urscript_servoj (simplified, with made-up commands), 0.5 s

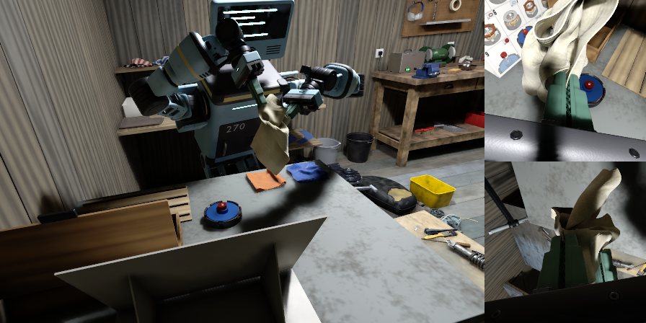R joints 144 37 -72 94 -92 95 148, 572 -168 374, 54 14 -83, -84 3 -54, 3. L joints 128 24 -79 91 -74 40 -14, 566 -90 306, 23 -87 -43, -97 -21 -8, 2. Torso joints 360. Base. Camera 1261 -553 558, -83 38 -42, 44 89 -7
right: servoj([2.5052, 0.6448, -1.2653, 1.6461, -1.6131, 1.6634, 2.5826])
right: rq_move(249)
left: servoj([2.2401, 0.4125, -1.3823, 1.5935, -1.2880, 0.6962, -0.2500])
left: rq_move(251)
set_torso([0.360])
set_base([0.000, 0.000, 0.0000])

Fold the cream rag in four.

right: servoj([2.4648, 0.6729, -1.2578, 1.6739, -1.5819, 1.6540, 2.6169])
right: rq_move(255)
left: servoj([2.2618, 0.3493, -1.3485, 1.4483, -1.1948, 0.9329, -0.5286])
left: rq_move(255)
set_base([0.000, 0.000, 0.0001])
